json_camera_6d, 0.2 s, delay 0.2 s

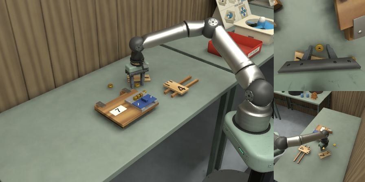R 1 -34 1527, 0 84 55, -86 27 -42, 48. Base. Camera 1641, 0 -84 -55
{"arm": {"position": [0.001, -0.034, 1.527], "rotation": [0.504, 0.472, -0.723, -0.864, 0.275, -0.423], "gripper": 0.048}, "base": [0.000, 0.000, 0.000]}

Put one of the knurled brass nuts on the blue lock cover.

{"arm": {"position": [0.001, -0.035, 1.527], "rotation": [0.504, 0.473, -0.723, -0.864, 0.275, -0.422], "gripper": 0.010}, "base": [0.000, 0.000, 0.000]}
